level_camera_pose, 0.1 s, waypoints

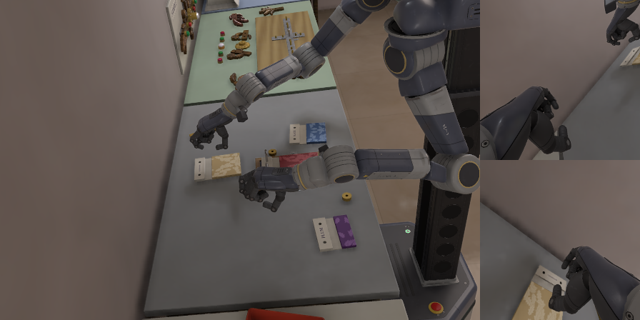R -211 857 1208, -19 98 -4, -98 -19 -4, 20, tips 17 22 106, 17 72 107, 6 43 74, -10 40 66, -22 39 60. L -74 781 865, -54 84 -4, 81 51 -28, 22, tips 16 -21 107, 17 -72 108, 6 -44 74, -10 -40 66, -22 -39 60. Base. Camera 944, -8 60 80, 99 14 0
R447714552481598496402481496020t500500500i500500500m500500500r500500500l500500500 L482695466446584496581551472022t500500500i500500500m500500500r500500500l500500500 B500500500

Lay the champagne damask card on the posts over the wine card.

R439721552494600498400494495021i500501500 Lt501499500i501500500r500500499
